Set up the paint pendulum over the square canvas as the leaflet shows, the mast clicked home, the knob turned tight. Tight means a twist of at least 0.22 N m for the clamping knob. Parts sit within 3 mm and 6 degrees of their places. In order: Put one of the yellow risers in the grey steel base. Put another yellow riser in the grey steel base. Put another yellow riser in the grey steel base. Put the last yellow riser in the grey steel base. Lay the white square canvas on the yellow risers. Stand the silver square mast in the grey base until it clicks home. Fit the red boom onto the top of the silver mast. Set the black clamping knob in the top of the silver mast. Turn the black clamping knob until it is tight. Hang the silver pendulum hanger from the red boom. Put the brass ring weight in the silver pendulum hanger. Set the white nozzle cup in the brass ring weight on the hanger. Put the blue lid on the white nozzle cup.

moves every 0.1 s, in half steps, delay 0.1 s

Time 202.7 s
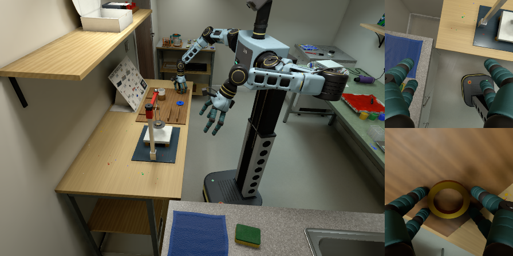C537 R486715665500600500440500580062t518461631i519539631m481539631r481461631e539604662 L523627433458591495488500599099t519558631i519443631m481442631r481558631e622579425

R502504500
Ri500501500
Rt500505500i500495500m500495500r500505500
hold
hold
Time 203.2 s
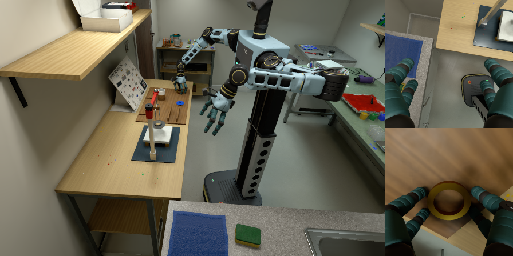C537 R486715665500600500440500580061t518462631i519539631m481539631r481462631e538604662 L524627433458591495488500599099t519558631i519443631m481442631r481558631e622579425

Rt500505500i500495500m500495500r500505500
Rt500505500i500495500m500495500r500505500
Ri500495500r500505500
Rt500501500i500498500m500498500r500502500
Rt500511498i500482497m500482497r500518497
Rt500523494i500466490m500465490r500534490
Rt500530490i500456482m500455482r500545482
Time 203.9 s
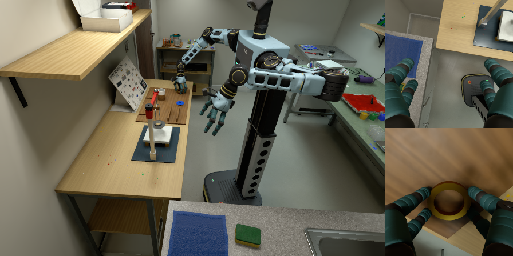C537 R486715665500600500440500580048t518468631i519533631m481534631r481466631e538604662 L524627433458591495488500599099t519558631i519443631m481442631r481558631e622580425

Rt500526491i500460484m500459484r500541484
Rt500522494i500464487m500464487r500536488
Rt500518496i500469490m500468490r500531491
Rt499516497i500472492m500471492r500527493
Rt499514497i500474493m500474493r500525493
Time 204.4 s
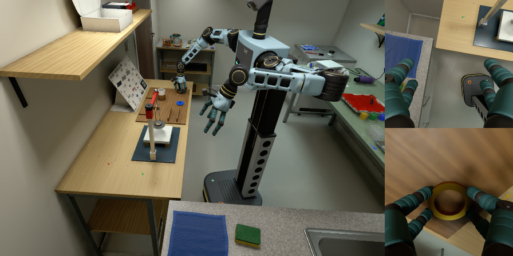C537 R486715665500600500440500580047t519470630i519533631m481534631r481467631e538604662 L524627433458591495488500599099t519558631i519443631m481442631r481558631e622580425

Rt499513497i500476494m500475494r500524494
Ri500477494m500476494r500523494
Rr500522495
hold
R502498502r500523494
R502490502
R502470502
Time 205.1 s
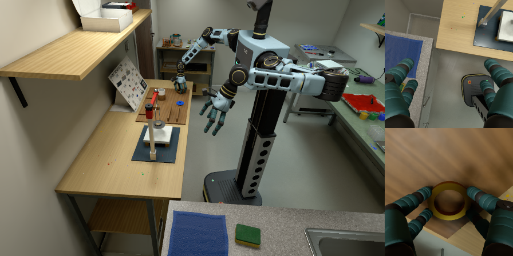C537 R486715665500600500440500580048t519469630i519533631m481534631r481467631e538604662 L523627433458591495488500599099t519558631i519443631m481442631r481558631e622580425

R502446502i501476494m501475494r501524494
R504422500
R504402498
R504404498
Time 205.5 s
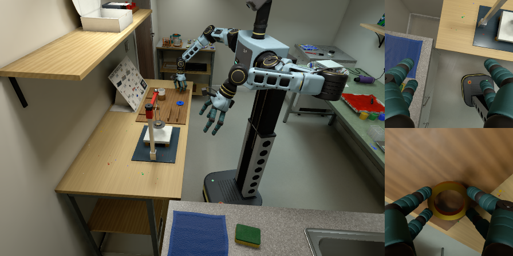C537 R486707665500600500440500580048t519469630i519533631m481534631r481467631e545599666 L523627434458591495488500599099t519558631i519443631m481442631r481558631e622579425

R502422498
R502450500
R500474500
hold
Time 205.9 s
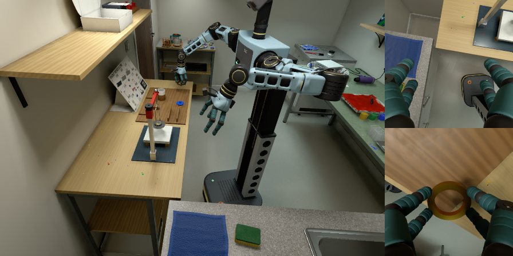C537 R486695665500600500440500580048t519469630i519533631m481534631r481467631e550597668 L524627433458591495488500599099t519558631i519443631m481442631r481558631e622580425

R502494500
hold
hold
B500501501
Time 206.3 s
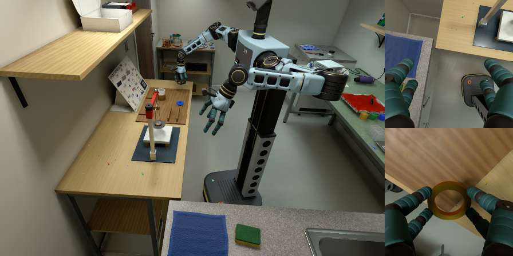C537 R486694665500600500440500580048t519469630i519533631m481534631r481467631e550597668 L523627433458591495488500599099t519558631i519443631m481442631r481558631e622579425

B497506510
B493517527
B488528545
R509490489i501476493m501475493r501524494 B484535558
